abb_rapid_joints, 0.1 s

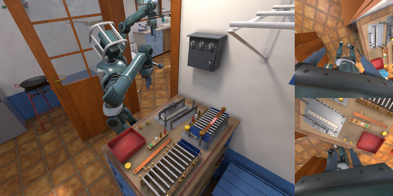R joints 170 74 -127 119 -52 116 -110, 271 -337 1259, 0 0 -100, -38 -92 0, 36. L joints 160 9 -135 55 -23 115 -148, 395 131 1448, 0 0 -100, 0 -100 0, 110. Torso joints 452. Base. Camera 193 -1086 1683, 7 82 -57, 99 -14 -9
T_ROB_R: MoveAbsJ [169.9,73.7,-126.8,119.1,-51.7,115.6,-109.9], vmax, fine, tool0;
T_ROB_R: g_MoveTo 35.5;
T_ROB_L: MoveAbsJ [160.1,9.4,-134.6,55.0,-22.7,115.1,-147.7], vmax, fine, tool0;
T_ROB_L: g_MoveTo 110.0;
Set_torso [451.7];
Set_base [0.0,0.0,0.0];

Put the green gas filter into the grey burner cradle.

T_ROB_R: MoveAbsJ [169.0,75.3,-127.0,120.5,-53.2,115.1,-110.0], vmax, fine, tool0;
T_ROB_L: MoveAbsJ [160.0,9.2,-134.5,54.9,-22.7,115.1,-147.7], vmax, fine, tool0;
Set_base [-0.2,0.0,0.0];
